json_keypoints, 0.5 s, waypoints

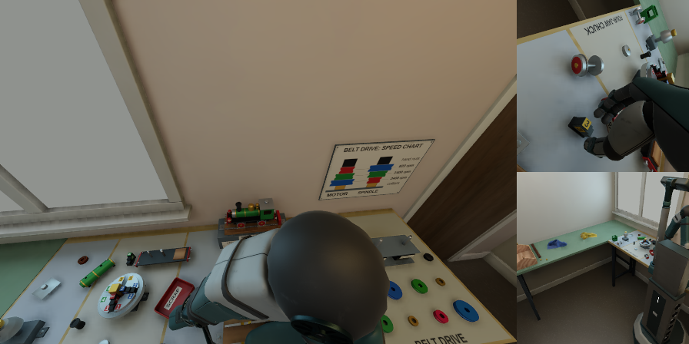R 190 366 55, 29 -14 -95, -12 98 -19, 32, tips 15 23 124, 24 70 126, 7 70 125. Base. Camera 27 171 744, 80 -2 -61, -3 -100 0
{"arm": {"points": [154.8, 382.9, 168.6, 192.9, 340.2, 59.9, 186.6, 390.8, 50.3], "thumb": [14.9, 23.4, 124.4], "index": [24.0, 70.1, 125.6], "middle": [6.6, 70.4, 125.0]}, "base": [0.0, 0.0, 0.000]}

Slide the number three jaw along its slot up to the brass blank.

{"arm": {"points": [155.1, 382.8, 144.7, 192.8, 340.1, 35.9, 186.7, 391.0, 26.3], "thumb": [15.1, 23.3, 124.3], "index": [24.0, 70.3, 125.7], "middle": [6.5, 70.8, 125.8]}}
